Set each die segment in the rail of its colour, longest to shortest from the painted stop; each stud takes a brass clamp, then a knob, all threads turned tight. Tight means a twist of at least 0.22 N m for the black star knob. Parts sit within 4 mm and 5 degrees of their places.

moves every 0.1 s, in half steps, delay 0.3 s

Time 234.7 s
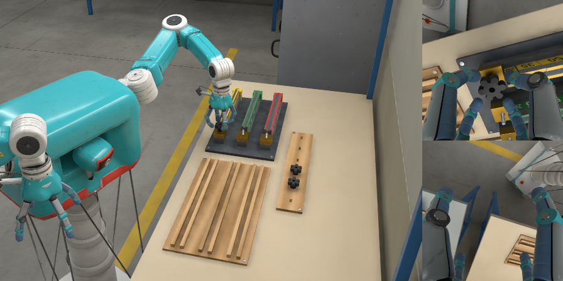C535 R409682442499600500565500576126t500427623i572500623m500572623r428500623e341650429 L505732615499600501474499597044t500528623i529500623m500471623r471500623e465667674

L500498500500562500500t500494500i500500499m500505500r505500500
L500498500500584500500t500494497i492500497m500507497r507500497
L499498498500598500500t500484492i476500489m500523489r522500489
L497500499500602500500t500475484i465500479m500534477r534500478e501508502
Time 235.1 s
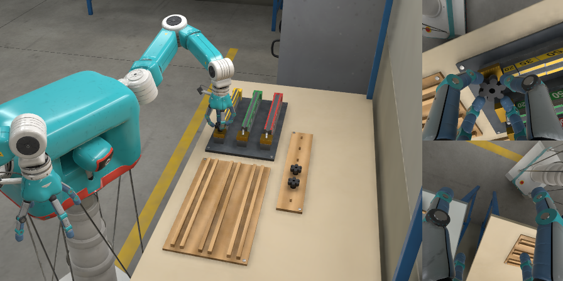C535 R409683442499600500565500576126t500427623i572500623m500572623r428500623e341650429 L505732615499600501496499600033t500522624i525500624m500476624r475500624e465668674

L497500499500604500500t500479488i470500483m500528483r530500483
L500500500498604501500t500480487i468500480m500531479r533500479
L499500498499604503500t500480487i466500477m500535475r536500475e503506501
L497500499501604502500t500479486i465500475m500536473r537500473
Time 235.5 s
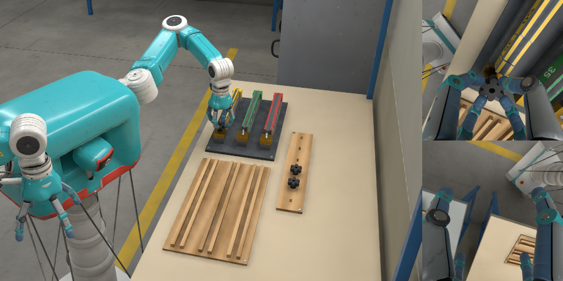C535 R409682442499600500565500576126t500427623i572500623m500572623r428500623e341650429 L505732615500600501564499577024t500516621i522500622m500479622r477500622e465668674

L497500499500604500500
L498500501498604501500r536500475e498506501
L498500501499604503500
L498500501501604502500
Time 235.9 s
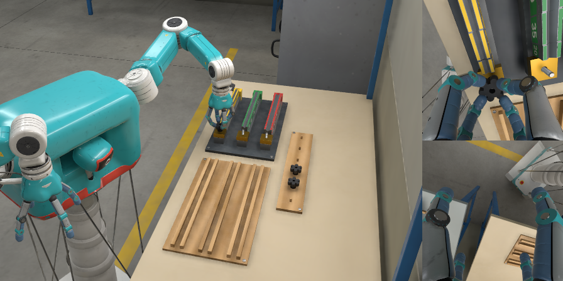C535 R409683442499600500565500576126t500427623i572500623m500572623r428500623e341650429 L505732615500600501600500509024t500516621i522500622m500479622r478500622e465669674

L497500502500604500500e500506500
L497500502500604500500
L498500504501604502500
L499498503501604502500e503506501
